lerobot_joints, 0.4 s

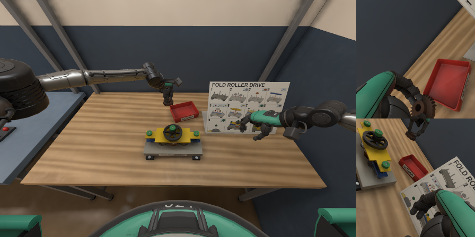R joints 100 98 -113 129 82 -43 -4, 370 -297 196, -1 0 -100, 82 57 -1, 38, tips 15 21 124, 24 73 126, 6 74 125, -10 40 66, -21 39 59. L joints 92 29 -105 82 64 -48 49, 597 54 192, 0 0 -100, -95 31 0, 20, tips 14 -27 125, 23 -62 125, 7 -63 126, -10 -43 56, -22 -41 51. Torso joints 368. Base. Head 0 47. Camera 90 -1 604, 66 0 -75, 0 -100 0
{"right_j1.pos": 99.6, "right_j2.pos": 97.5, "right_j3.pos": -113.0, "right_j4.pos": 128.5, "right_j5.pos": 82.4, "right_j6.pos": -42.7, "right_j7.pos": -3.9, "right_grip.pos": 40, "right_thumb_x.pos": 15.0, "right_thumb_y.pos": 20.6, "right_thumb_z.pos": 124.4, "right_index_x.pos": 23.9, "right_index_y.pos": 73.4, "right_index_z.pos": 125.7, "right_middle_x.pos": 6.3, "right_middle_y.pos": 73.8, "right_middle_z.pos": 125.2, "right_ring_x.pos": -9.6, "right_ring_y.pos": 40.3, "right_ring_z.pos": 65.9, "right_little_x.pos": -21.0, "right_little_y.pos": 38.7, "right_little_z.pos": 59.3, "left_j1.pos": 92.1, "left_j2.pos": 28.6, "left_j3.pos": -105.1, "left_j4.pos": 82.1, "left_j5.pos": 64.5, "left_j6.pos": -47.6, "left_j7.pos": 49.3, "left_grip.pos": 21, "left_thumb_x.pos": 14.4, "left_thumb_y.pos": -27.1, "left_thumb_z.pos": 124.6, "left_index_x.pos": 23.4, "left_index_y.pos": -62.1, "left_index_z.pos": 125.3, "left_middle_x.pos": 6.7, "left_middle_y.pos": -62.8, "left_middle_z.pos": 126.2, "left_ring_x.pos": -10.0, "left_ring_y.pos": -43.2, "left_ring_z.pos": 55.7, "left_little_x.pos": -22.0, "left_little_y.pos": -41.5, "left_little_z.pos": 50.8, "t1.pos": 368.3, "forward.pos": 0.0, "left.pos": 0.0, "turn_left.pos": 0.0, "pan.pos": 0.0, "tilt.pos": 47.0}

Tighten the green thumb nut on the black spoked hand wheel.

{"right_j1.pos": 99.7, "right_j2.pos": 98.1, "right_j3.pos": -112.8, "right_j4.pos": 129.5, "right_j5.pos": 81.7, "right_j6.pos": -43.0, "right_j7.pos": -3.4, "right_grip.pos": 40, "right_thumb_x.pos": 15.0, "right_thumb_y.pos": 20.2, "right_thumb_z.pos": 124.5, "right_index_x.pos": 23.2, "right_index_y.pos": 73.8, "right_index_z.pos": 125.2, "right_middle_x.pos": 6.2, "right_middle_y.pos": 73.8, "right_middle_z.pos": 125.1, "right_ring_x.pos": -9.7, "right_ring_y.pos": 40.4, "right_ring_z.pos": 65.8, "right_little_x.pos": -20.7, "right_little_y.pos": 38.7, "right_little_z.pos": 59.3, "left_j1.pos": 92.4, "left_j2.pos": 29.5, "left_j3.pos": -105.2, "left_j4.pos": 83.4, "left_j5.pos": 64.0, "left_j6.pos": -47.8, "left_j7.pos": 49.8, "left_grip.pos": 5, "left_thumb_x.pos": 15.5, "left_thumb_y.pos": -40.5, "left_thumb_z.pos": 121.5, "left_index_x.pos": 22.1, "left_index_y.pos": -54.6, "left_index_z.pos": 122.7, "left_middle_x.pos": 6.4, "left_middle_y.pos": -56.6, "left_middle_z.pos": 123.9, "left_ring_x.pos": -10.1, "left_ring_y.pos": -43.4, "left_ring_z.pos": 55.6, "left_little_x.pos": -21.7, "left_little_y.pos": -41.5, "left_little_z.pos": 50.7, "t1.pos": 368.3, "forward.pos": 39.5, "left.pos": -31.1, "turn_left.pos": -0.2, "pan.pos": 0.0, "tilt.pos": 46.9}
